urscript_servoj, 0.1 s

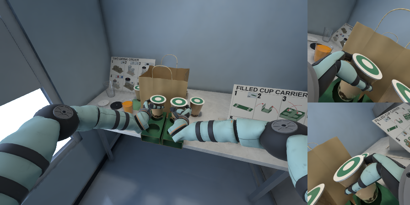R joints 97 33 -102 77 35 -88 -134, 741 -88 150, 90 38 -22, 39 -92 0, 72, tips 11 -5 105, 17 81 106, 3 79 106. L joints 104 31 -117 68 7 -49 -130, 768 29 152, 63 -75 -22, -77 -64 0, 72, tips 12 4 105, 17 -82 106, 2 -80 105. Torso joints 174. Base. Head 4 22. Camera 207 6 547, 82 6 -57, 7 -100 -2
servoj([1.6985, 0.5767, -1.7886, 1.3500, 0.6135, -1.5429, -2.3347]) # right
rq_move(28) # right
set_thumb([0.011, -0.005, 0.105]) # right
set_index([0.017, 0.081, 0.106]) # right
set_middle([0.003, 0.079, 0.106]) # right
servoj([1.8105, 0.5402, -2.0386, 1.1851, 0.1258, -0.8633, -2.2627]) # left
rq_move(27) # left
set_thumb([0.012, 0.004, 0.105]) # left
set_index([0.017, -0.082, 0.106]) # left
set_middle([0.002, -0.080, 0.105]) # left
set_torso([0.174])
set_base([0.000, 0.000, 0.0000])
set_head([0.0697, 0.3842])

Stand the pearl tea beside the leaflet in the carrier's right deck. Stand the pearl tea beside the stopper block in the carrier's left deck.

servoj([1.7058, 0.5674, -1.7999, 1.3279, 0.5837, -1.4810, -2.3558]) # right
rq_move(76) # right
set_thumb([0.015, 0.033, 0.105]) # right
set_index([0.017, 0.058, 0.108]) # right
set_middle([0.003, 0.062, 0.104]) # right
servoj([1.8106, 0.5454, -2.0388, 1.1897, 0.1209, -0.8655, -2.2604]) # left
rq_move(74) # left
set_thumb([0.016, -0.037, 0.103]) # left
set_index([0.017, -0.055, 0.106]) # left
set_middle([0.003, -0.065, 0.104]) # left
set_base([0.000, 0.000, -0.0001])
set_head([0.0668, 0.3842])
